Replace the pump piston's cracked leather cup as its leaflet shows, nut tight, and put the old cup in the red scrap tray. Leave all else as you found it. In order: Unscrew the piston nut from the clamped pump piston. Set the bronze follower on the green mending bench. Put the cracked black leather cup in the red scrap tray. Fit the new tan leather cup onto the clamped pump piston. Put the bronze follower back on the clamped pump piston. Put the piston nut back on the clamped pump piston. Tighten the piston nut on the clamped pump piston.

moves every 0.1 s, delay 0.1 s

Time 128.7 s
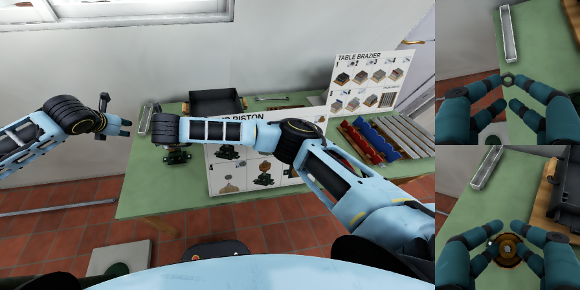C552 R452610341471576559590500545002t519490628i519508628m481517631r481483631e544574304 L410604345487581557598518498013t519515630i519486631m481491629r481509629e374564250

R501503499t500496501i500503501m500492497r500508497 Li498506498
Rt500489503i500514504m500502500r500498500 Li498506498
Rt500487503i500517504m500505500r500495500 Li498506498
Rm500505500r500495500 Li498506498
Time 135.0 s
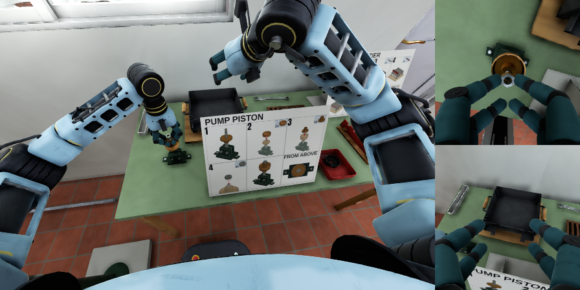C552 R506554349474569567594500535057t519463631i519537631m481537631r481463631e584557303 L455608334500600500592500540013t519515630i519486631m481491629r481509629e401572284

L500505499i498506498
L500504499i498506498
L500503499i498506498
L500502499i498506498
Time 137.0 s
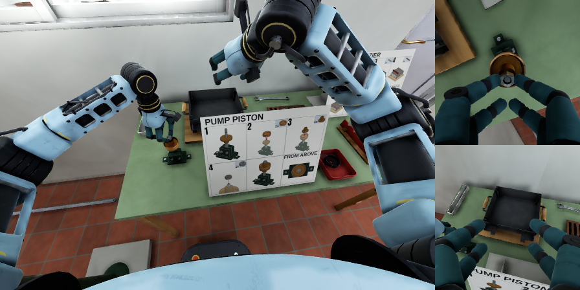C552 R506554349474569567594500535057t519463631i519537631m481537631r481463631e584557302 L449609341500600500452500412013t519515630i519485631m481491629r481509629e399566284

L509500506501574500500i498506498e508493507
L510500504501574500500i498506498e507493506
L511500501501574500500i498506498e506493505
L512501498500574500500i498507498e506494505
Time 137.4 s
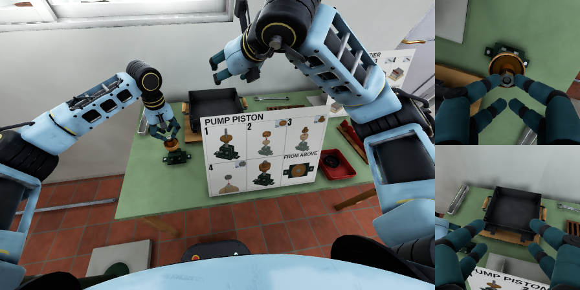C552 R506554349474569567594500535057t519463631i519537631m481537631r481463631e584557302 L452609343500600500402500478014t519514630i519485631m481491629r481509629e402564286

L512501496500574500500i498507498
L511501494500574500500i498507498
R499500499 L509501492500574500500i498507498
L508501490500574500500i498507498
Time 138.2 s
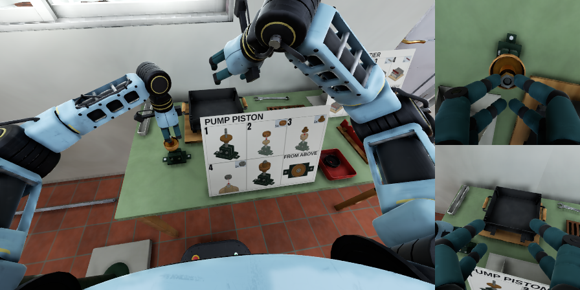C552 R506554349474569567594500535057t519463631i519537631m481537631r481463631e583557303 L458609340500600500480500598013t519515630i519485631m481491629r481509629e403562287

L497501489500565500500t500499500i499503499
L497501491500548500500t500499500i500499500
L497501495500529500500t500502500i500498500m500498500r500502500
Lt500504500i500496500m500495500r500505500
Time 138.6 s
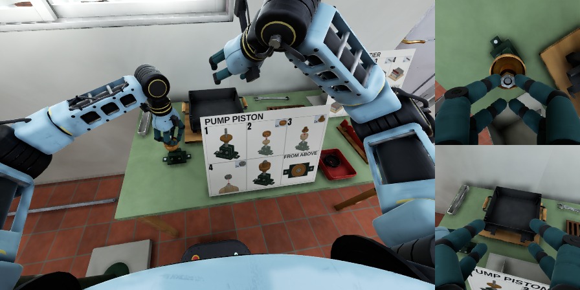C552 R506554349474569567594500535057t519463631i519537631m481537631r481463631e583557303 L457609336500600500556500583015t519516631i519484631m481491629r481510629e400561286

hold
Lm500497500r500503500
Li500498500m500494501r500505501
Lm500494502r500505502
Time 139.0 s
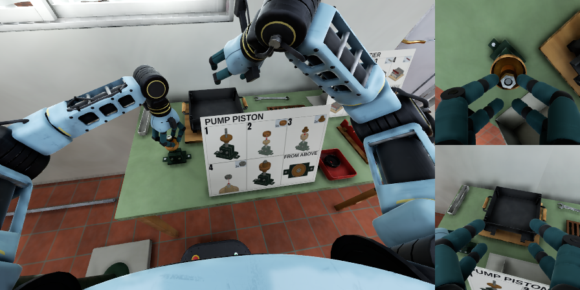C552 R506554349474569567594500535057t519463631i519537631m481537631r481463631e583557303 L457609336500600500562500578022t519519631i519481631m481486629r481515629e400561286

L501500499500497500500m500494502r500505502
L502500501500485500500t500501500
L503500503500468500500
L503501506500450500500
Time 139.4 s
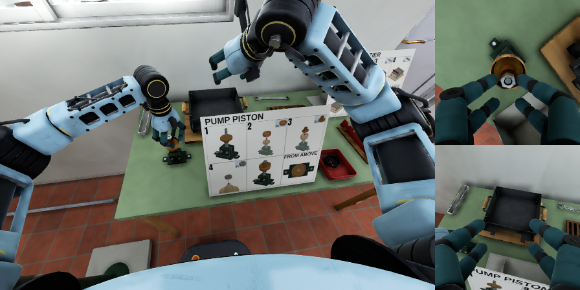C552 R506554349474569567594500535057t519463631i519537631m481537631r481463631e583557303 L457609336500600500550500586024t519520631i519480631m481481631r481519631e401561286

L502501509500437500500m500499500r500501500e507501504
L501500511501430500500e507500504
L499500511501427500500e506499504
L496500510501426500500
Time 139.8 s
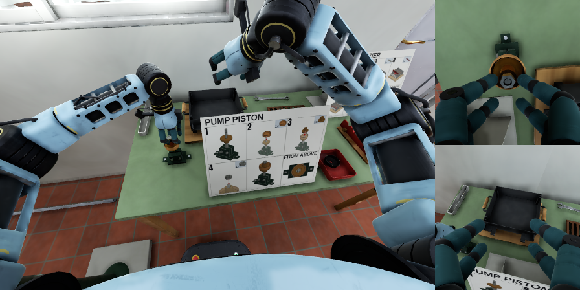C552 R506554349474569567594500535057t519463631i519537631m481537631r481463631e583558303 L458610339500600500488500599024t519520631i519480631m481480631r481520631e402562287

L494500509500425500500
L492500508500425500500
L490501506500425500500
L489501503500425500500e497501498
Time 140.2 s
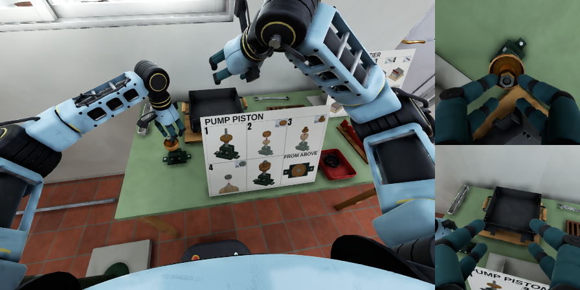C552 R506554349474569567594500535057t519463631i519537631m481537631r481463631e583557303 L455609343500600500411500546024t519520631i519480631m481480631r481520631e403563287

L488501501500425500500
L488500498500425500500
L488500496500426500500
L489500493500426500500
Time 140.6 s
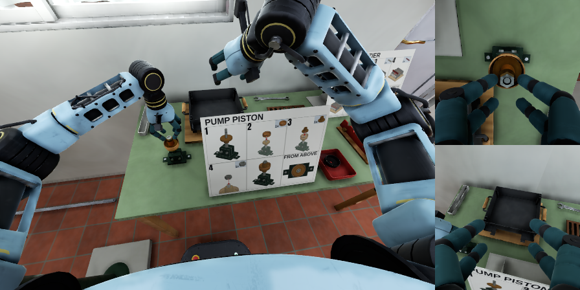C552 R506554349474569567594500535057t519463631i519537631m481537631r481463631e583557303 L451610343500600500407500463024t519520631i519480631m481480631r481520631e401564286

L491501491500426500500
L493501489500425500500e491504493
L495501488500425500500
L498500487500425500500
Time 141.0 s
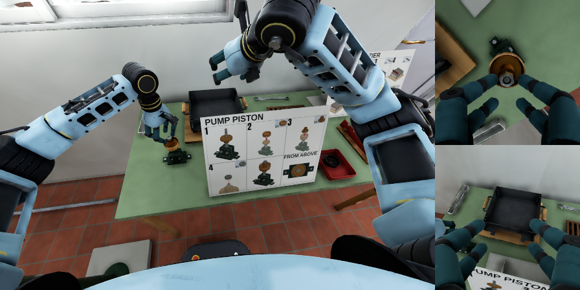C552 R506554349474570567594500535057t519463631i519537631m481537631r481463631e584557303 L449610340500600500467500406024t519520631i519480631m481480631r481520631e398566284

L500500487500425500500
L503500488500425500500
L505501488500425500500
L507500490500425500500e501506499
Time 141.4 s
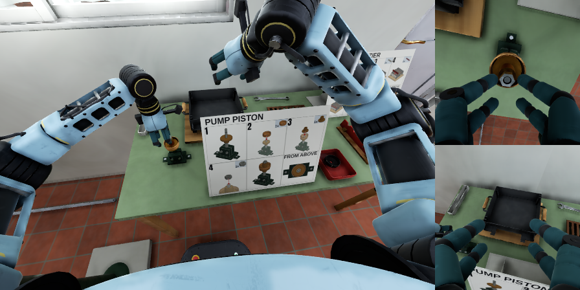C552 R506554349474569567594500535057t519463631i519537631m481537631r481463631e584557303 L449609336500600500550500414024t519520631i519480631m481480631r481520631e397569282

L509501491500425500500e503505501
L511500494500425500500e505505502
L511501496500428500500t500496500i500505500m500505500r500495500e507506503
L509501497500444500500
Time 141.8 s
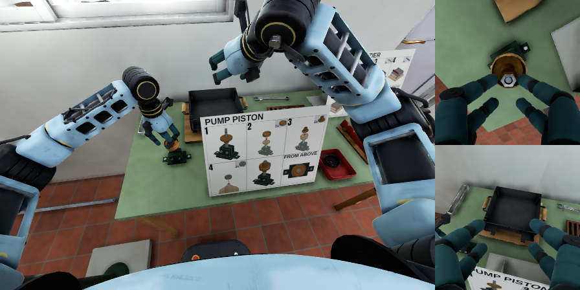C552 R506554349474569567594500535057t519463631i519537631m481537631r481463631e583557303 L452609334500600500598500481023t519520631i519481631m481481631r481519631e398570282

L506501498500462500500t500496500i500505500m500505500
L504500499500480500500t500501500i500501500m500501500r500499500
L502500499t500497499i500505498m500505498r500495498
Lt500493498i500511496m500510496r500490496
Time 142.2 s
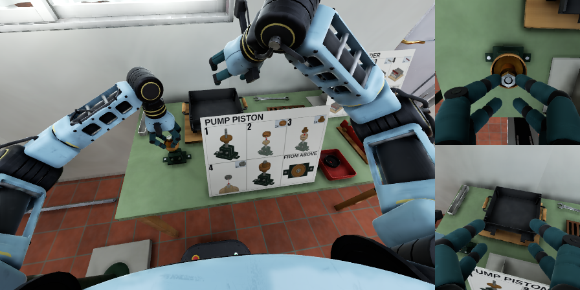C552 R506554349474569567594500535057t519463631i519537631m481537631r481463631e584558303 L454609334500600500599500515016t519517631i519485631m481485631r481515631e400572283

Lt500491497i500513495m500513495r500487495
Lm500509496
Li500512495
L499500499500508500500m500504499
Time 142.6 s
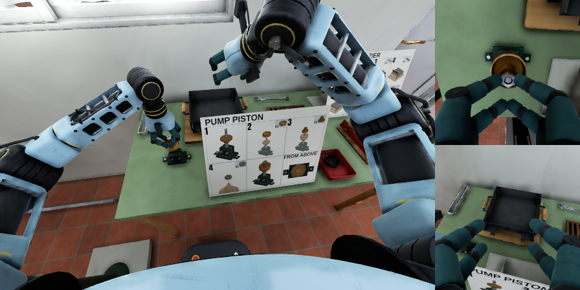C552 R506554349474569567594500535057t519463631i519537631m481537631r481463631e584557303 L454610334500600500599500516012t519515630i519487630m481494627r481506628e400572283

L496500499500523500500
L493500499500541500500
L491500501500557500500
L490500503500567500500
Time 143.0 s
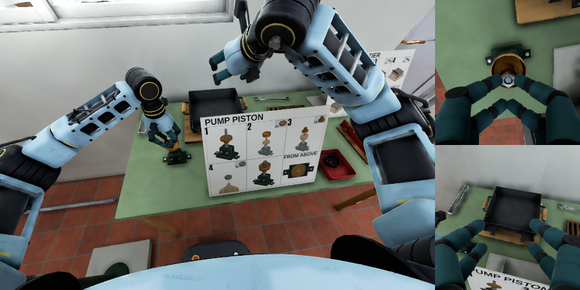C552 R506554349474569567594500535057t519463631i519537631m481537631r481463631e584558303 L452610334500600500597500478012t519515630i519487630m481494628r481506628e399571282

L490500505500572499500
L491501507500574499500e495491499
L493501508500575500500e497489501
L495500510501575500500
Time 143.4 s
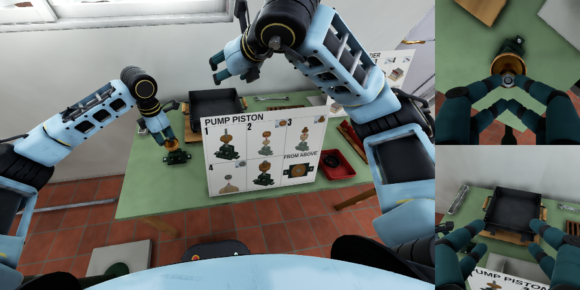C552 R506554349474569567594500535057t519463631i519537631m481537631r481463631e584557303 L449610336500600500558499418012t519515630i519487630m481494628r481506628e397569282

L497500510501575500500
L500500511500575500500
L503500510500575500500
L505500509500575500500
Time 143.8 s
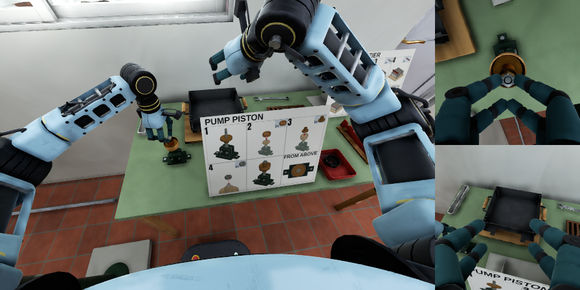C552 R506554349474569567594500535057t519463631i519537631m481537631r481463631e583557302 L449609340500600500466500406012t519515630i519486630m481494628r481506628e399566284

L507500508500575500500
L509501506500575500500e508492507
L510500504501575500500
L511500502501575500500
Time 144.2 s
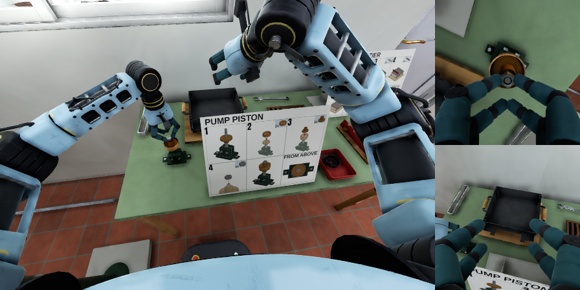C552 R506554349474569567594500535057t519463631i519537631m481537631r481463631e583557303 L452609343500600500406500465012t519514630i519486630m481494628r481506628e401564286

L512500499500575500500
L511500497500575500500
L510500494500575500500
L509500492500575500500e501495501
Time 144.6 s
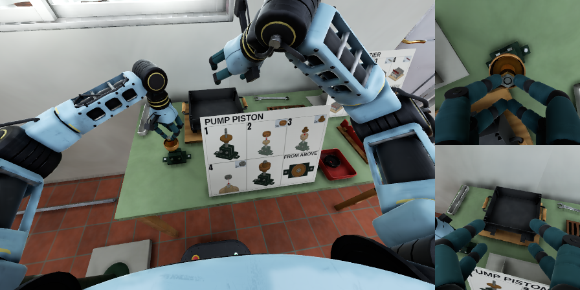C552 R506554349474569567594500535057t519463631i519537631m481537631r481463631e583557303 L455609343500600500412500548012t519514630i519486630m481494628r481506628e403563287

L508500490500575500500e499495500
L506500489500575500500e497494499
L503501487500575500500
L501500487500575500500
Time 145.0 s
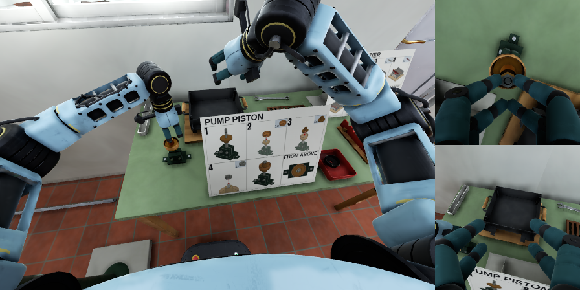C552 R506554349474569567594500535057t519463631i519537631m481537631r481463631e583557303 L458609340500600500469500595012t519514630i519486630m481494628r481506628e403562287

L498500487500575500500
L497500489500565500500t500497499i500507498m500502499r500498499
L496500492500548500500t501500500i500500499m500501500r500501500
L497501495500529500500t500502500i500498500m500498500r500502500
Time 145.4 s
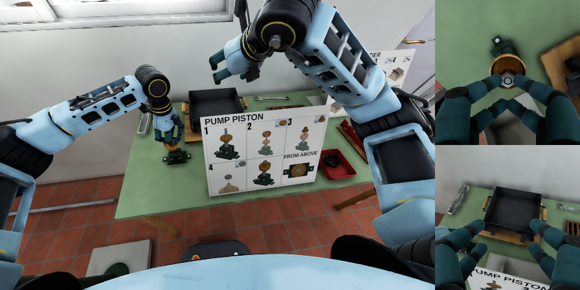C552 R506554349474569567594500535057t519463631i519537631m481537631r481463631e583557303 L457609336500600500552500585014t519515630i519486631m481493628r481507628e400561286

Lt500504500i500496500m500496500r500504500
Lm500496500
hold
Li500498500m500493501r500506501
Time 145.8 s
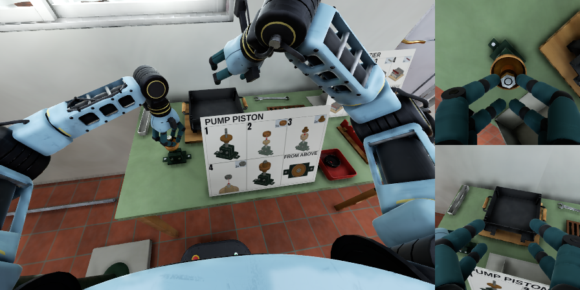C552 R506554349474569567594500535057t519463631i519537631m481537631r481463631e583557303 L457610336500600500562500578021t519519630i519482631m481490628r481511628e400561285

Lm500492502r500507502
L501500499500497500500i500498500m500492502r500507502
L502500501500485500500t500501501r500506503
L503500503500469500500m500497501r500504502e503498502
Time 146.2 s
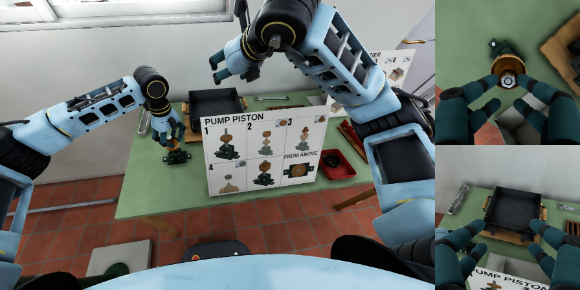C552 R506554349474569567594500535057t519463631i519537631m481537631r481463631e583557303 L457609336500600500558500581023t519520630i519480631m481482630r481518630e400561286

L503500507500451500500
L502500509500438500500r500501500
L501501510500431500500
L499501510500428500500
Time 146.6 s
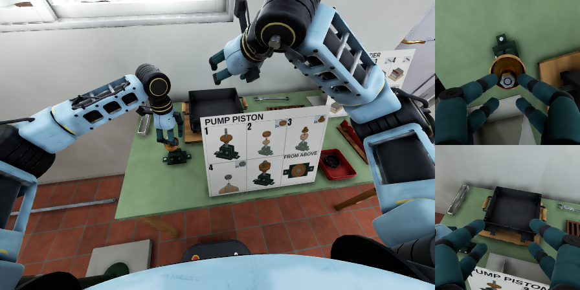C552 R506554349474569567594500535057t519463631i519537631m481537631r481463631e583557303 L458609338500600499509501600024t519520631i519480631m481481631r481520631e402561287

L496501510501427500500m500499500e503500502
L494500509501427500500
L492500508500427500500
L490500506500427500500
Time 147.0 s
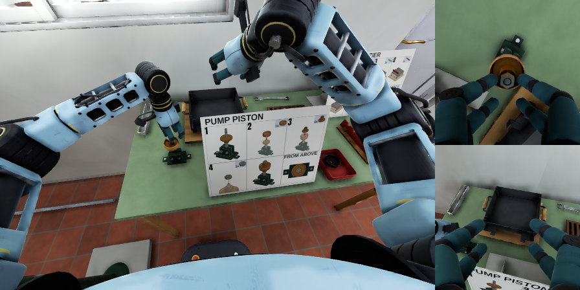C552 R506554349474569567594500535057t519463631i519537631m481537631r481463631e583557303 L456609342500600500425500566024t519520631i519480631m481480631r481520631e403562287

L489501504500427500500
L489501501500427500500
L489501499500427500500
L489500496500427500500e493502495
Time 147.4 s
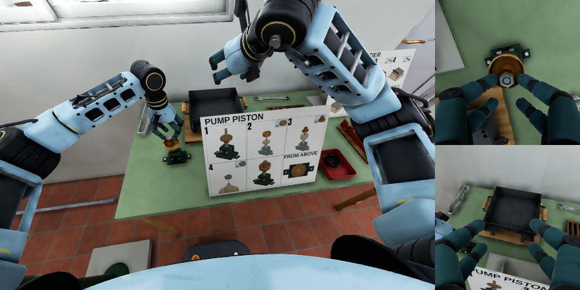C552 R506554349474569567594500535057t519463631i519537631m481537631r481463631e583557303 L453609343500600500401500488024t519520631i519480631m481480631r481520631e402564286

L489500494500427500500
L490501492500427500500
L492501490500426500500
L494501489500426500500
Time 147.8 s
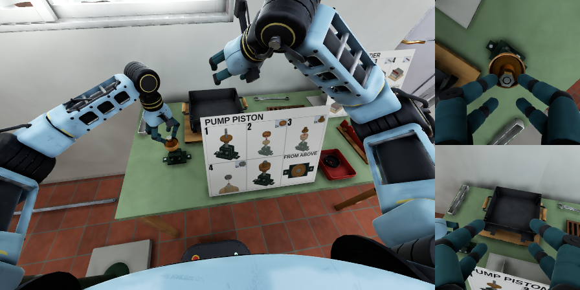C552 R506554349474569567594500535057t519463631i519537631m481537631r481463631e584557303 L449610341500600500443500418024t519520631i519480631m481480631r481520631e399566284

L497501488500427500500e493504494
L499500487500427500500
L502500487500427500500
L504500488500427500500
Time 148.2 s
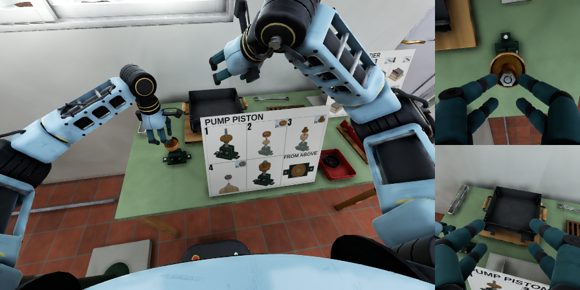C552 R506554349474570567594500535057t519463631i519537631m481537631r481463631e584557303 L449610338500600500523500403024t519520631i519480631m481480631r481520631e397567282

L507501489500427500500
L508501491500427500500e502506500
L510501492500427499500
L511500495500429499500t500495500i500504500m500504500r500495500
